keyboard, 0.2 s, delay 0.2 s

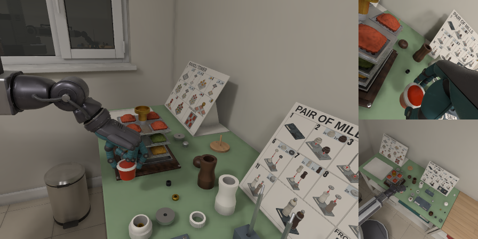R -125 348 496, 0 100 1, 99 0 13, 49, tips 15 13 122, 24 77 123, 7 77 123, -8 28 66, -16 31 57. Base. Camera 452, 2 40 92, 100 -4 0

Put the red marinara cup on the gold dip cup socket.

> d3 r39 w34 q3 x15
